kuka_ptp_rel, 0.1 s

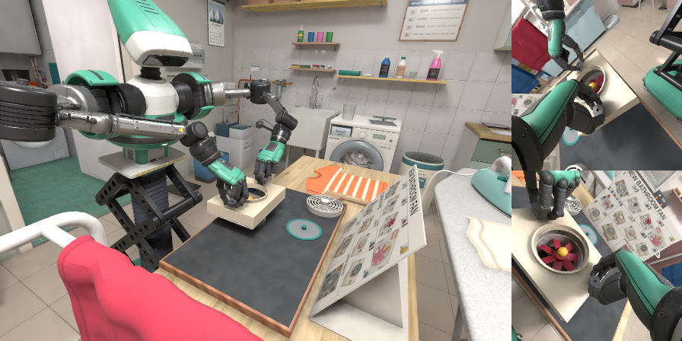R joints 111 54 -112 128 55 -57 65, 454 -94 133, 0 -1 -100, 93 37 0, 17, tips 15 30 124, 24 63 125, 6 62 125, -10 43 56, -22 42 51. L joints 107 52 -109 103 125 -55 -58, 456 106 133, -1 1 -100, 7 100 0, 16, tips 15 -32 123, 23 -64 125, 4 -62 124, -10 -43 56, -22 -42 51. Torso joints 235. Base. Camera 813 -636 498, -43 82 -38, 87 48 5

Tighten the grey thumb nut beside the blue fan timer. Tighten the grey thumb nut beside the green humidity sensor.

R: PTP_REL {A1 -1.02, A2 -4.00, A3 1.30, A4 -0.80, A5 -0.11, A6 -8.76, A7 11.72}
R: GRIP(2.6)
L: PTP_REL {A1 -0.99, A2 -3.78, A3 0.99, A4 -4.91, A5 2.26, A6 -7.44, A7 -10.47}
L: GRIP(1.5)
L: SET_thumb({thumb_x -0.4, thumb_y 1.1, thumb_z 0.5})
